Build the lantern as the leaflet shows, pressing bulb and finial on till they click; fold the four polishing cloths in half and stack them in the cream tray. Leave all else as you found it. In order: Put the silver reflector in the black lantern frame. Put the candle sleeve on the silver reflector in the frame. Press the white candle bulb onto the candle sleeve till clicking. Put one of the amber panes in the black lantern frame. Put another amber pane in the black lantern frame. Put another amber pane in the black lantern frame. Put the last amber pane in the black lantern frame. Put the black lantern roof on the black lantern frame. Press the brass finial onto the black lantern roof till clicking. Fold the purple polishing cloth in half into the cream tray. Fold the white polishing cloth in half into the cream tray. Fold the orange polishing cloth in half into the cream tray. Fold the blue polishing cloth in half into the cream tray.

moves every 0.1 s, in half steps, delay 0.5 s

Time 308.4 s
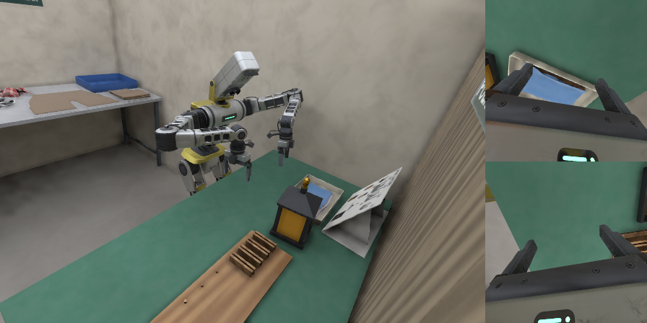C530 R515656483508600496584491447110e444605458 L576654532512599491540503591110e590584604

hold
hold
hold
hold
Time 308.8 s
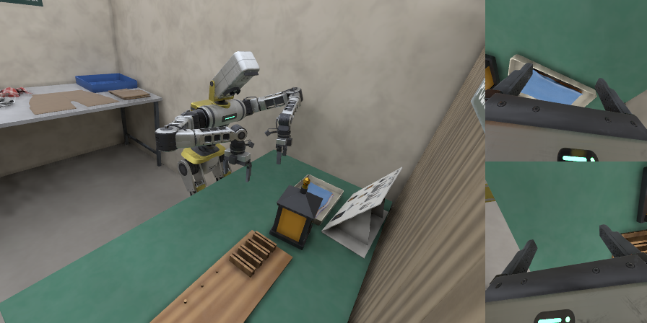C530 R515656483508600496584491447110e444605458 L574653532511599492539503592110e590584604

hold
hold
hold
hold
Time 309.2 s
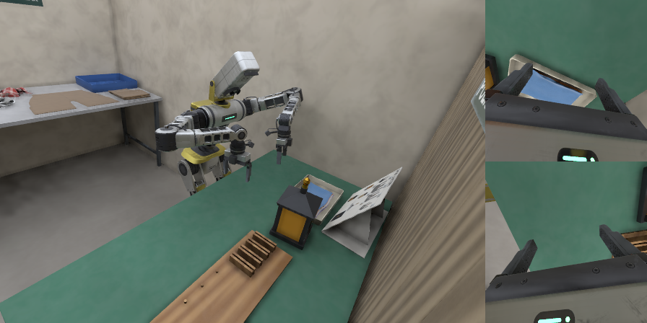C530 R515656483508600496584491447110e444605458 L574653532511599492539503592110e590584604

hold
hold
hold
hold
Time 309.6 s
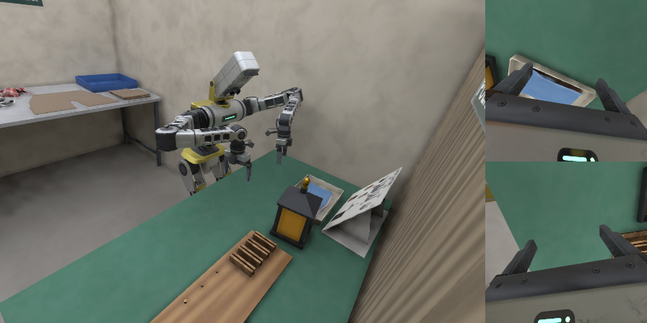C530 R515656483508600496584491447110e444605458 L574653532511599492540503592110e590584604

done
